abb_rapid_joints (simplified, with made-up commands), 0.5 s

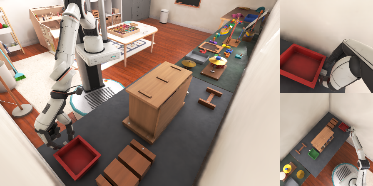R joints 31 51 69 -37 27 66, 778 -449 41, 33 10 -94, 28 -96 -1, 15, tips 21 41 177, 22 92 178, 9 62 106, -14 57 94, -30 55 85. Torso joints 416. Base. Camera 1220 -412 632, -58 48 -66, 59 81 6
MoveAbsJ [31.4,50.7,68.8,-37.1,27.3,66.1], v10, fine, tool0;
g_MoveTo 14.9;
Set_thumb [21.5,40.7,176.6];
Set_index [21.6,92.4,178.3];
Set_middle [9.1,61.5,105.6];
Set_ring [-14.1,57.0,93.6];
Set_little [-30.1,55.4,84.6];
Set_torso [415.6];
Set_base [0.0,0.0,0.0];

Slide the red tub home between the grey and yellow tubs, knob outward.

MoveAbsJ [31.2,51.9,68.3,-38.3,26.7,67.9], v30, fine, tool0;
g_MoveTo 0.0;
Set_thumb [21.5,51.1,175.9];
Set_index [23.0,77.7,177.2];
Set_middle [9.1,61.7,104.8];
Set_ring [-14.2,57.2,93.4];
Set_little [-29.9,55.3,84.0];
Set_base [0.3,-0.2,0.0];
